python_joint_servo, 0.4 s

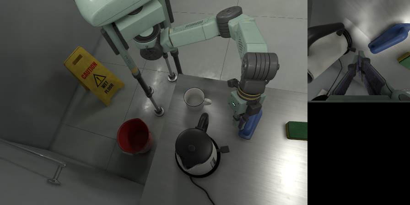R joints -62 104 61 87 70 99 151, 750 90 163, 22 -26 -94, 12 96 -24, 0. Torso joints 604. Camera 877 -108 876, -44 -2 -90, 44 87 -24
arm.servo_j([-1.085, 1.814, 1.072, 1.522, 1.216, 1.736, 2.634])
arm.gripper.move(0.000)
torso.move(0.604)

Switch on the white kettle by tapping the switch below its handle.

arm.servo_j([-0.974, 1.775, 1.162, 1.511, 1.289, 1.648, 2.590])
